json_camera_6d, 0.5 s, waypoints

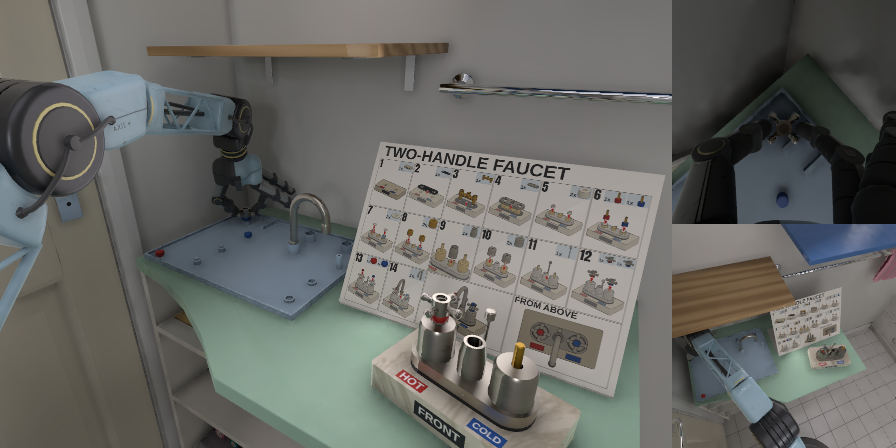R -237 -43 1067, -3 66 75, 98 -13 16, 31, tips 0 -29 176, 30 124 157, 0 26 178, -30 125 157. Camera 1250, -1 -92 -40
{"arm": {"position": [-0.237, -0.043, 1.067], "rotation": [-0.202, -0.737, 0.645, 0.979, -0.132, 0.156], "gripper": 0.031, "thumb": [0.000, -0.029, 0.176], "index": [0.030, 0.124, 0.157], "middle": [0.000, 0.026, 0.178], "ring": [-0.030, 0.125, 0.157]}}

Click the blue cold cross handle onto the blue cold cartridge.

{"arm": {"position": [-0.236, -0.043, 1.067], "rotation": [-0.204, -0.735, 0.647, 0.978, -0.127, 0.164], "gripper": 0.015, "thumb": [0.000, -0.021, 0.176], "index": [0.030, 0.126, 0.157], "middle": [0.000, 0.016, 0.178], "ring": [-0.030, 0.125, 0.157]}}
